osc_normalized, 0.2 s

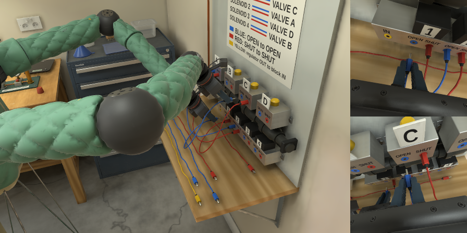R 932 -82 228, 64 0 -77, 0 -100 0, 13. L 931 45 63, 64 1 -77, 0 -100 -1, 13. Base. Camera 519 -927 757, 20 82 -54, 96 -29 -7

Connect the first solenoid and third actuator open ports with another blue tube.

[0.012, -0.002, 0.002, 0.000, 0.000, 0.000, 1.00, 0.013, -0.001, 0.001, 0.000, 0.000, 0.000, 1.00, 0.000, 0.000, 0.000]
